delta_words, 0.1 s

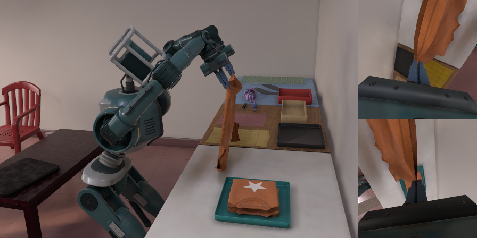R 181 373 1585, 47 87 -12, 86 -49 -17, 3. L 234 373 1827, 47 87 -13, -85 49 18, 3. Base. Camera 781, -1 31 95, 100 3 0

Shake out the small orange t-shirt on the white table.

R up 30 near 3 cw 1 tipright 3 close 1 L right 4 up 30 near 4 cw 1 tipright 3 close 1 B500500500
